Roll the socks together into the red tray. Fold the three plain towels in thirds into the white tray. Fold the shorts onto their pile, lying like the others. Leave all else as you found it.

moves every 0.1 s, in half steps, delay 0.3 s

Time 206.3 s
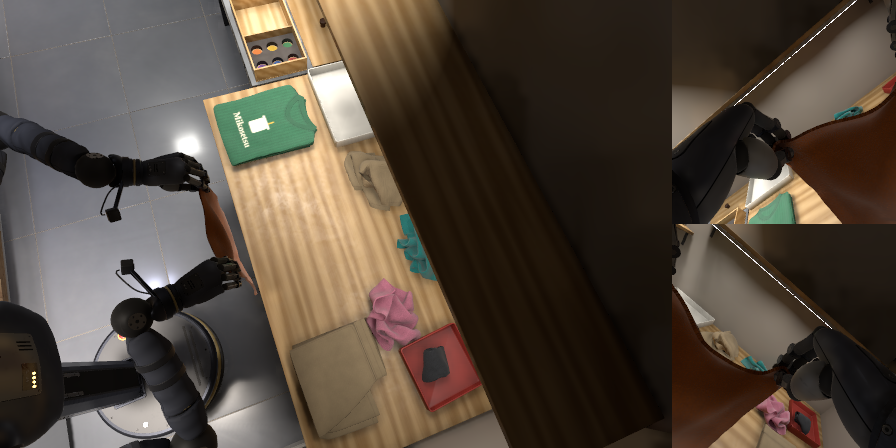C571 R460723295541587529571450549000t517547622i523558627m504552625r488548622l472555608e448734203 L438723345549587509415550484000t517453621i523443626m504447624r487450622l472449609e321709370

R500554500e497550497 L500554500e497546500
R500550500e497546497 L500550500e500544500
R499542498e500542500 L499540498e500540500
R499538498e500540500 L499538498e500542500
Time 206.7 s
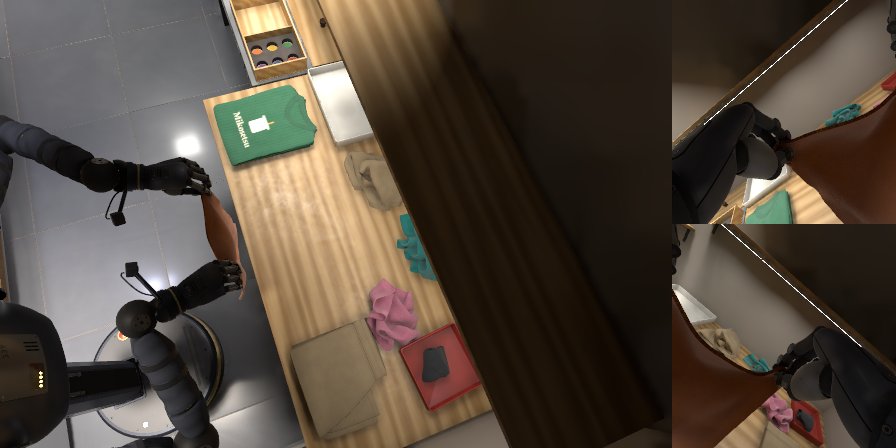C571 R459730295541587529571450549000t517547622i523558627m504552625r488548622l472555608e447741203 L438731345549587509415550484000t517453621i523443626m504447624r487450622l472449609e321716370

R500538500e500538500 L500538500e500540500
R500536500e500538500 L500538500e500538500
R500536500e501536502 L500534500e501536502
R499526498e504532505 L500526500e504536502
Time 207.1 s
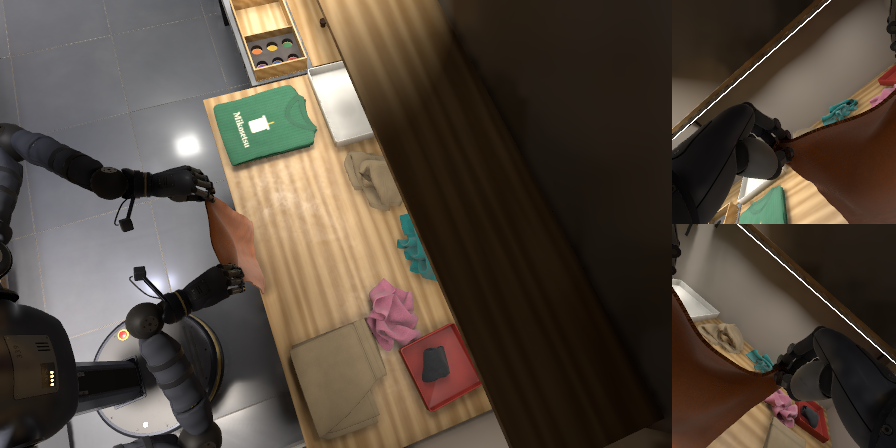C571 R459740295541586529571450549000t517547622i523558627m504552625r488548622l472555608e447751203 L438741345549586509415550484000t517453621i523443626m504447624r487450622l472449609e321725370

Le501522502
R500500500
hold
hold
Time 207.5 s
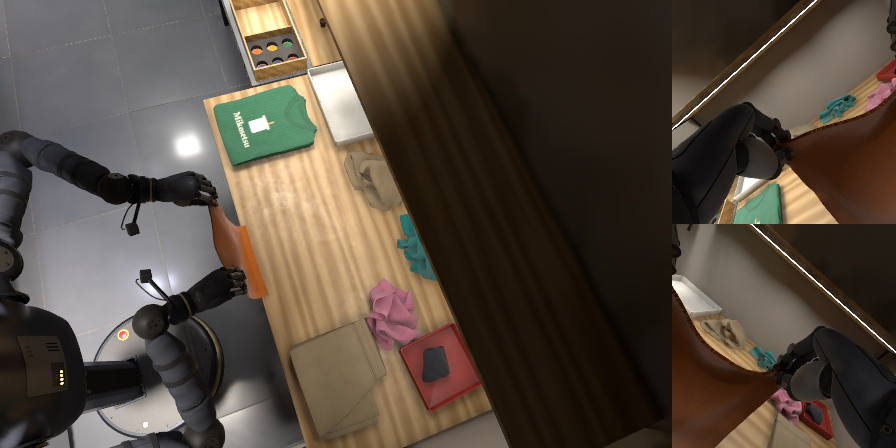C571 R459747295541587529571450549000t517547622i523558627m504552625r488548622l472555608e448758203 L438748345549587509415550484000t517453621i523443626m504447624r487450622l472449609e321733370

hold
hold
R503506495 L502506496
R504512489 L504512489
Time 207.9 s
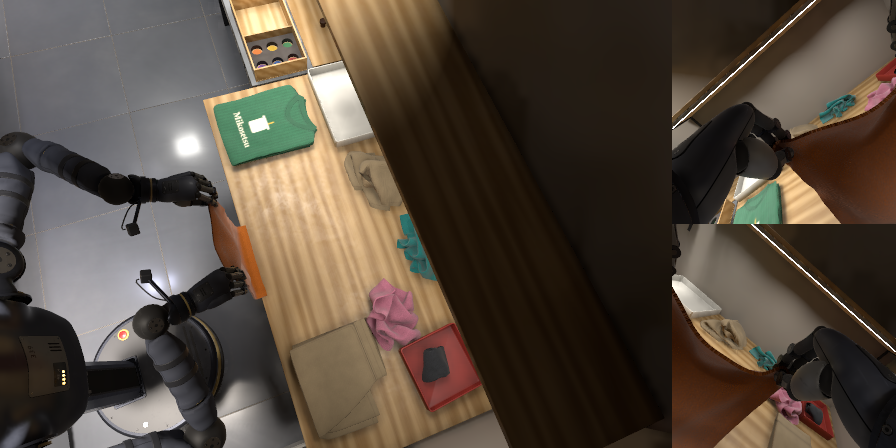C571 R459748295541586529571450549000t517547622i523558627m504552625r488548622l472555608e448759203 L438748345549587509415550484000t517453621i523443626m504447624r487450622l472449609e321734370

R506522479 L505520482
R509528474500502500500 L510528478500502500500
R509534471 L512534474
R511536470 L512536474500502500500
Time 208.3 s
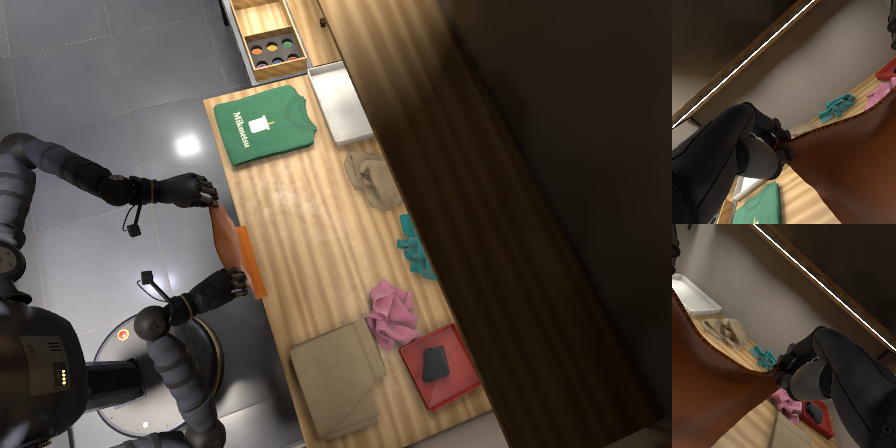C571 R460748294541587529571450549000t517547622i523558627m504552625r488548622l472555608e448760202 L439749345549587509415550484000t517453621i523443626m504447624r487450622l472449609e322735370

R511538467500502500500 L512536474
R509536468 L512536471500502500500
R509536468 L512536471
R511538467500502500500e492508451 L512536474500502500500
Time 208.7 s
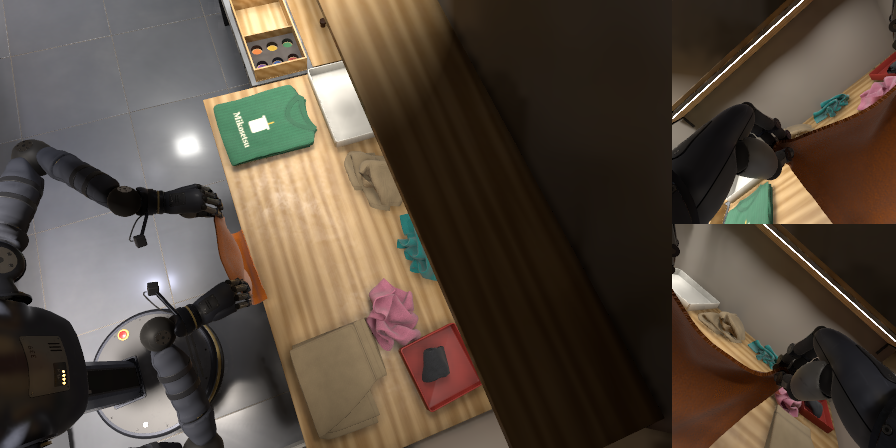C571 R462756288541586528572450548000t517547622i523558627m504552625r488548622l472555608e446764193 L441756339549587509415550485000t517453621i523443626m504447624r487450622l472449609e326742369

R511538467 L512536474
R511536470 L513536473500502500500
R511534470498502501500 L512534474
R509530474 L510530478
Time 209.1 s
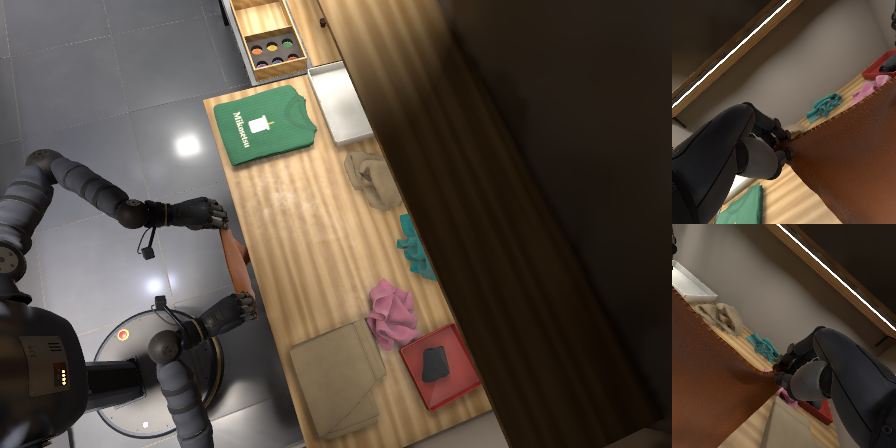C571 R464764281542586528572450547000t517547622i523558627m504552625r488548622l472555608e444767183 L444764333549587508415550486000t517453621i523443626m504447624r487450622l472449609e330749366

R507524481 L507522483
R504516486 L504514489500502500500
R502508493 L502506493
L500502497
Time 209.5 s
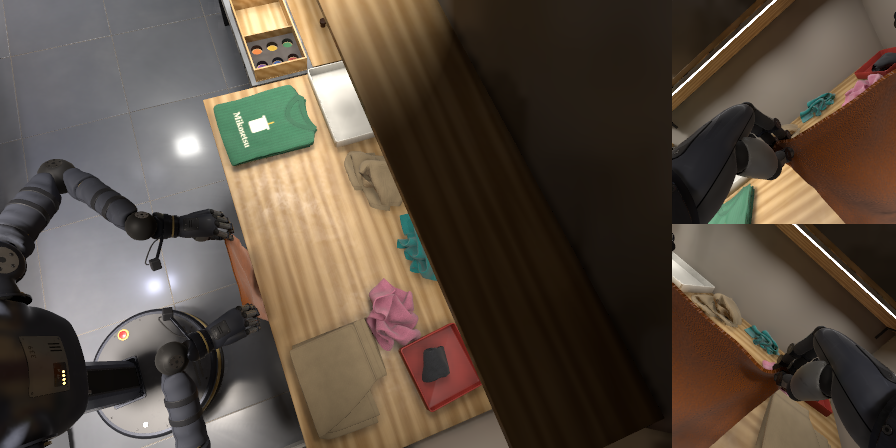C571 R467771275542587527573450547000t517547622i523558627m504553625r488548622l472555608e442769174 L447771328549587507414550487000t517453621i523443626m504447624r487450622l472449609e333757363

hold
hold
hold
B503500500
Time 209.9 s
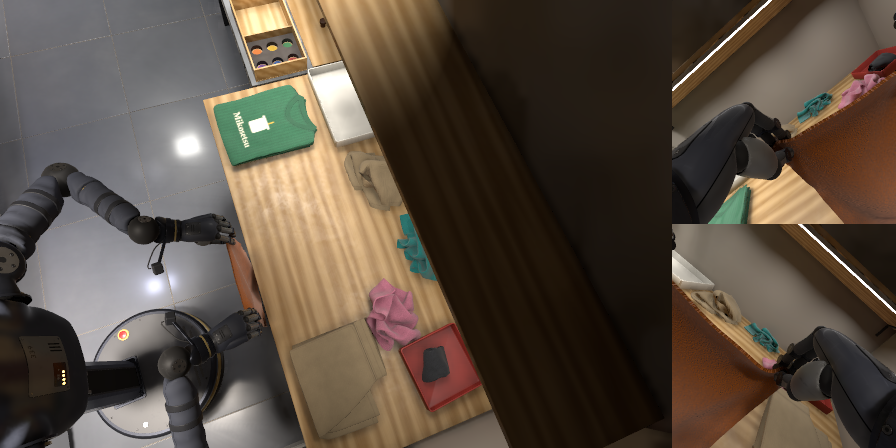C571 R467773273542587527573450547000t517547622i523558627m504553625r488548622l472555608e441769172 L447773326550587507414550487000t517453621i523443626m504447624r487450622l472449609e334759362

B513500500
B527500500
R507504502500500500500 B541500501
B551500501
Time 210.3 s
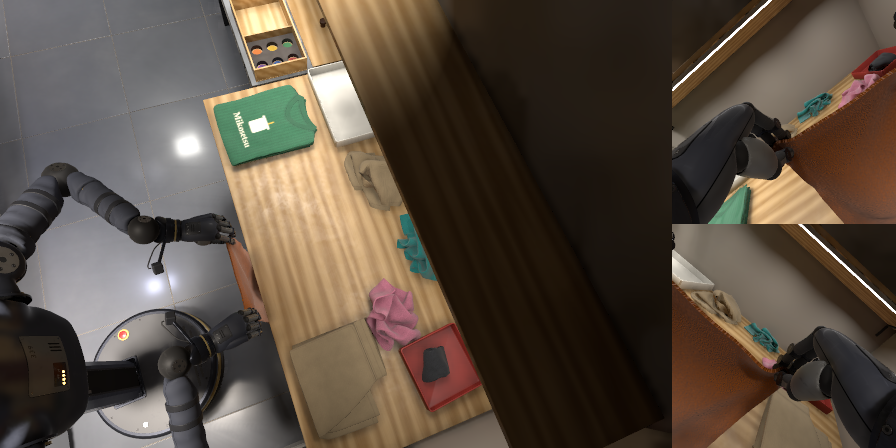C571 R467773273542587527573450547000t517547622i523558627m504553625r488548622l472555608e441769172 L447773326550587507414550487000t517453621i523443626m504447624r487450622l472449609e335758362

B558500501
B561500501
B560500501
B555500500
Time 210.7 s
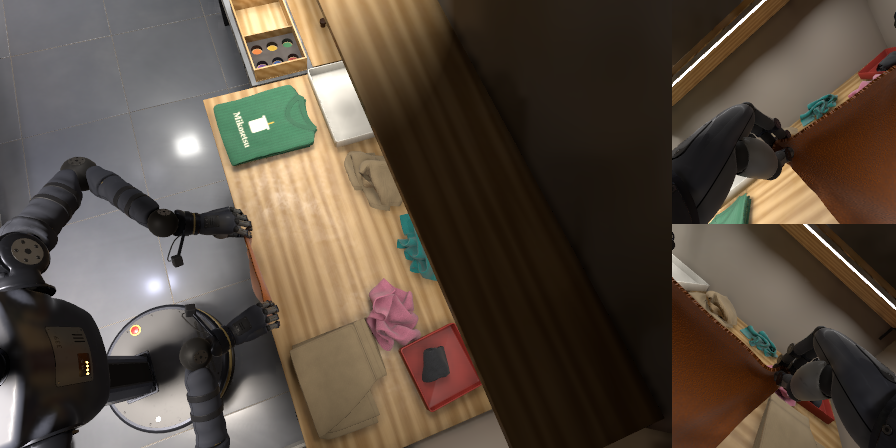C571 R482773279542586527573450547000t517547622i523558627m504553625r488548622l472555608e456769178 L462773333550587507414550487000t517453621i523443626m504447624r487450622l472449609e349758368

B547500500
B537500500
B523500501
hold
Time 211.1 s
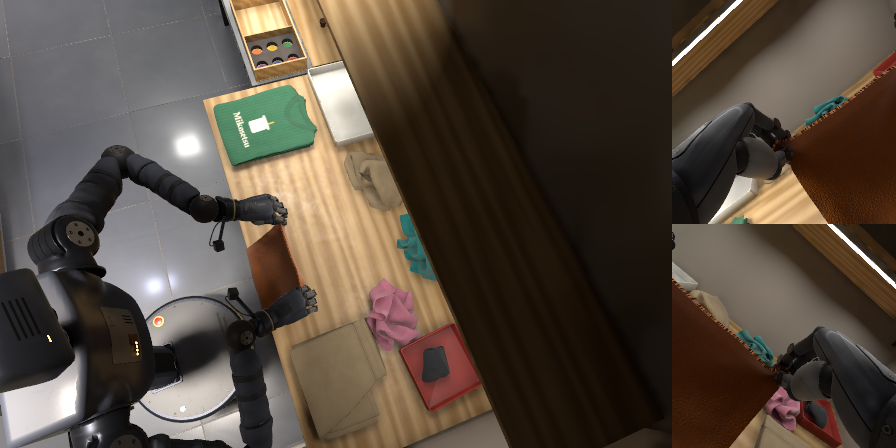C571 R506774289542587527573450547000t517547622i523558627m504552625r488548622l472555608e479769188 L486774343549587507414550487000t517453621i523443626m504447624r487450622l472449609e372758378

hold
hold
hold
hold
